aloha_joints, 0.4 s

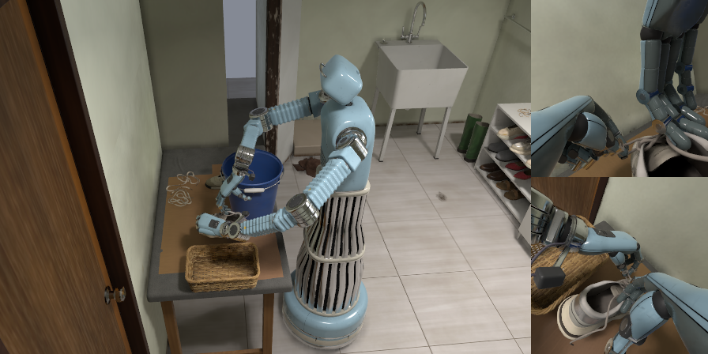R joints 75 19 -67 84 59 -88 71, 479 103 217, -53 -6 -85, 84 8 -53, 96, tips 16 32 127, 23 151 126, 8 138 129, -11 146 122, -28 149 106. L joints 54 54 -84 69 30 19 75, 617 138 144, 1 -52 -85, -89 39 -25, 0, tips 16 -84 125, 19 -93 128, 6 -70 80, -10 -65 57, -22 -62 51. Torso joints 492. Camera 526 1556 1477, -9 -79 -61, -99 10 1
[0.940, 0.941, -1.461, 1.203, 0.530, 0.327, 1.304, 0.00, 0.016, -0.084, 0.125, 0.019, -0.093, 0.128, 0.006, -0.070, 0.080, -0.010, -0.065, 0.057, -0.022, -0.062, 0.051, 1.305, 0.324, -1.174, 1.471, 1.022, -1.531, 1.246, 0.89, 0.016, 0.032, 0.127, 0.023, 0.151, 0.126, 0.008, 0.138, 0.129, -0.011, 0.146, 0.122, -0.028, 0.149, 0.106, 0.492]

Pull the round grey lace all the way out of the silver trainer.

[0.941, 0.882, -1.482, 1.096, 0.520, 0.376, 1.318, 0.00, 0.019, -0.105, 0.115, 0.022, -0.071, 0.119, 0.007, -0.070, 0.076, -0.010, -0.065, 0.057, -0.021, -0.062, 0.051, 1.328, 0.331, -1.153, 1.452, 1.057, -1.538, 1.189, 0.89, 0.016, 0.032, 0.127, 0.023, 0.141, 0.128, 0.008, 0.149, 0.127, -0.011, 0.146, 0.123, -0.027, 0.149, 0.106, 0.492]
